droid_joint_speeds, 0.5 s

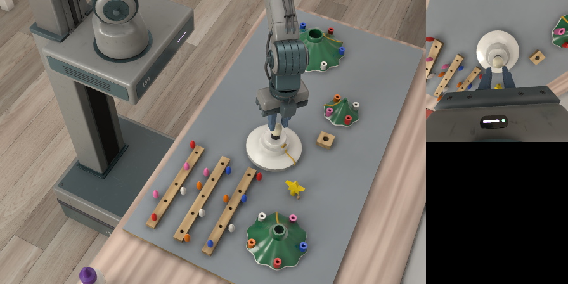R joints -37 59 -74 102 62 70 169, 566 -85 132, 1 0 -100, 70 72 0, 23. Torso joints 574. Base. Camera 785 -860 1155, -27 52 -81, 89 46 0

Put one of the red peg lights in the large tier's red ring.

[0.47, 0.03, 0.30, -0.14, -0.04, -0.19, -1.28, 0.79, -0.001, 0.000, 0.000, 0.000]
